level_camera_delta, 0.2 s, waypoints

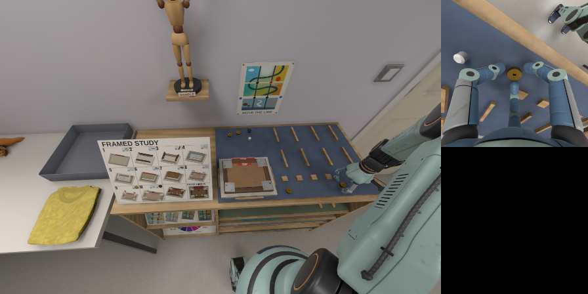R 572 708 324, -1 100 0, -100 -1 -6, 38, tips 0 -27 147, 23 13 147, -23 14 147. Base. Camera 737, 0 80 61, 100 0 0

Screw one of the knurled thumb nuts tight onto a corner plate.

R500500500500499500478t500512500i490494500m511494500 B500500500
